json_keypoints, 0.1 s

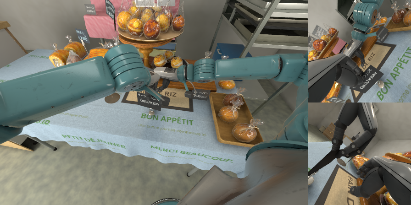R 567 -269 70, 42 27 -87, 73 46 50, 39, tips 15 20 124, 21 74 125, 4 74 125. L 494 -206 105, 13 1 -99, -56 83 -7, 0, tips 16 -41 124, 21 -52 126, 4 -53 125. Camera 238 -45 417, 53 -38 -76, -58 -82 0
{"right": {"points": [516.2, -301.1, 174.4, 544.9, -283.1, 55.5, 588.4, -255.5, 85.0], "thumb": [15.2, 19.7, 124.2], "index": [21.3, 73.8, 125.1], "middle": [4.2, 74.1, 125.3]}, "left": {"points": [477.3, -207.0, 223.6, 487.9, -197.3, 104.0, 499.1, -213.8, 105.3], "thumb": [15.5, -40.8, 124.4], "index": [20.8, -52.5, 125.8], "middle": [4.5, -53.0, 124.8]}}

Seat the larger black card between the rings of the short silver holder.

{"right": {"points": [516.0, -301.2, 174.7, 544.7, -283.1, 55.8, 588.2, -255.6, 85.3], "thumb": [15.2, 19.9, 124.2], "index": [20.8, 73.9, 125.2], "middle": [4.3, 73.9, 125.4]}, "left": {"points": [477.0, -206.9, 219.4, 487.7, -197.3, 99.9, 498.8, -213.9, 101.2], "thumb": [17.2, -49.6, 121.4], "index": [20.3, -46.9, 123.7], "middle": [4.3, -50.7, 124.0]}}
